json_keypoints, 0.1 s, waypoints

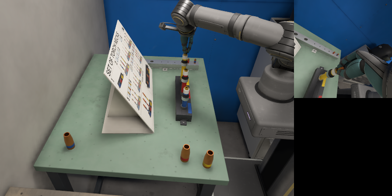R 424 -86 189, 0 0 -100, -40 -91 0, 1, tips 12 33 104, 21 47 105, 5 47 105. Base. Camera 506 747 627, 7 -76 -64, -100 -9 0
{"arm": {"points": [423.8, -86.4, 309.4, 428.1, -76.8, 189.4, 419.6, -95.8, 189.4], "thumb": [12.4, 33.3, 103.9], "index": [20.5, 46.6, 105.1], "middle": [4.6, 46.8, 104.8]}, "base": [0.0, 0.0, 0.000]}

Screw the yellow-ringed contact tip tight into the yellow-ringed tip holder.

{"arm": {"points": [422.0, -85.7, 310.2, 415.5, -70.0, 190.1, 429.6, -102.1, 190.3], "thumb": [12.9, 24.8, 104.0], "index": [19.6, 53.6, 105.3], "middle": [5.6, 52.8, 104.8]}, "base": [-0.9, 0.0, 0.000]}
